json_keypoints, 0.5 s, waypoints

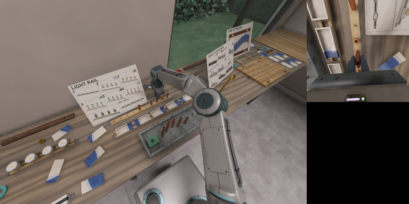R 237 644 74, 0 -1 -100, 0 100 -1, 15. Base. Head 60 54. Camera -40 214 717, 29 51 -81, 87 -50 0
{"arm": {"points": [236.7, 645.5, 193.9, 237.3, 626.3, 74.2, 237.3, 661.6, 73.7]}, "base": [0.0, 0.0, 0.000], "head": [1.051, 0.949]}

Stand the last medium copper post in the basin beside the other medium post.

{"arm": {"points": [237.4, 642.4, 216.7, 237.9, 627.0, 96.8, 238.0, 655.5, 96.5]}}
